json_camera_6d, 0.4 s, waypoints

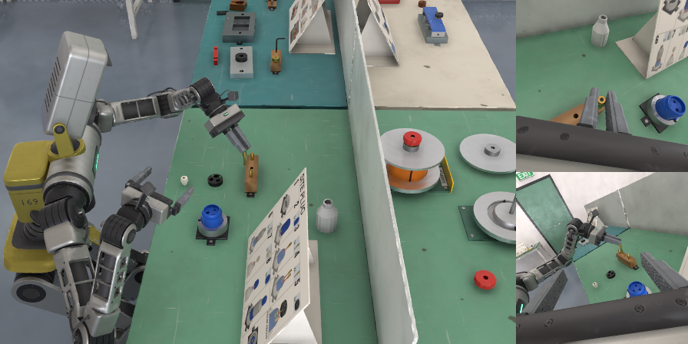R -220 24 1458, 41 -51 76, 89 40 -21, 110. L -41 -73 1745, 59 81 -2, -67 48 -56, 12. Base. Camera 1214, -2 -77 -64
{"right": {"position": [-0.220, 0.024, 1.458], "rotation": [0.195, -0.765, -0.613, 0.892, 0.398, -0.214], "gripper": 0.110}, "left": {"position": [-0.041, -0.073, 1.745], "rotation": [0.442, -0.346, -0.827, -0.674, 0.481, -0.561], "gripper": 0.012}, "base": [0.000, 0.000, 0.000]}

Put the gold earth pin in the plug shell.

{"right": {"position": [-0.220, 0.024, 1.457], "rotation": [0.195, -0.765, -0.613, 0.892, 0.398, -0.214], "gripper": 0.110}, "left": {"position": [-0.120, 0.004, 1.626], "rotation": [0.442, -0.346, -0.827, -0.673, 0.481, -0.561], "gripper": 0.000}, "base": [0.000, 0.000, 0.001]}
